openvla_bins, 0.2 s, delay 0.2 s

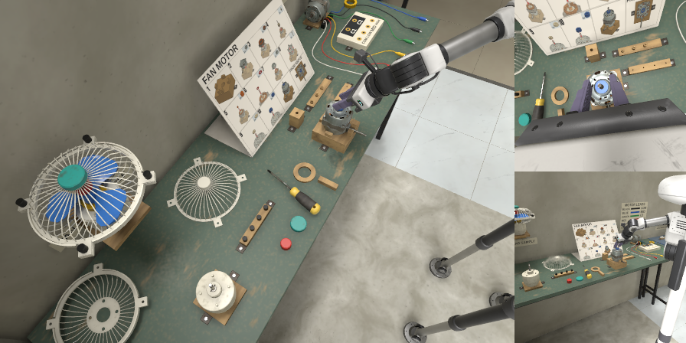R 238 -200 969, -48 13 87, 53 -74 40, 33. Base. Camera 913, -6 -50 -87

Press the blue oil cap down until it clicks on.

128 130 131 128 128 128 76 128 128 128
